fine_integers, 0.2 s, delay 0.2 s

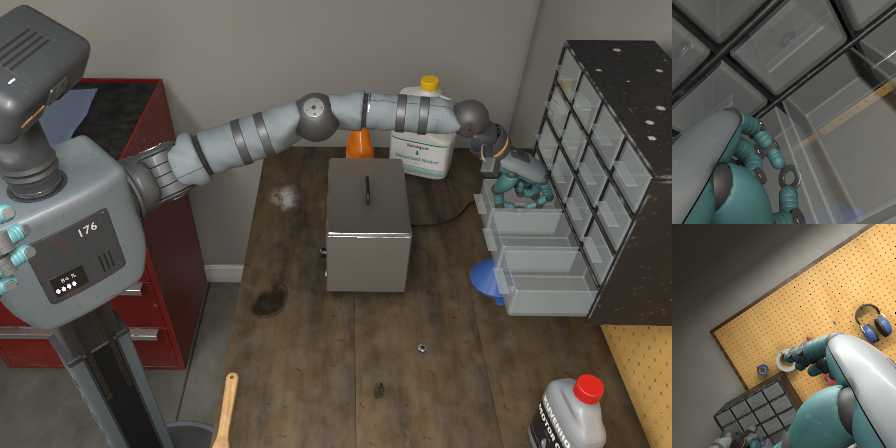R 350 -108 655, -19 98 -10, 89 21 41, 96, tips 15 -12 123, 21 106 124, 4 106 125, -13 107 122, -28 104 102. L 477 662 285, 5 6 -100, -71 -70 -8, 9, tips 18 -30 107, 18 -63 108, 6 -44 65, -10 -42 58, -22 -41 52. Camera 808 -135 968, -53 52 -67, 70 72 0
35008,-10755,65463,-8558,-16564,-13243,9600,1494,-1202,12307,2112,10564,12424,394,10632,12533,-1255,10667,12163,-2815,10435,10223,47738,66163,28493,-28309,11785,-421,874,1788,-2972,10697,1818,-6270,10758,631,-4421,6489,-981,-4189,5759,-2188,-4139,5237

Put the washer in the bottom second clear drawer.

34939,-10756,65481,-8540,-16564,-13259,9600,1492,-1200,12307,2112,10562,12425,393,10631,12533,-1256,10666,12164,-2815,10434,10224,48067,66570,25550,-28282,11767,-456,0,1848,-3308,10553,1892,-5816,10561,629,-4423,6479,-995,-4223,5822,-2161,-4144,5237
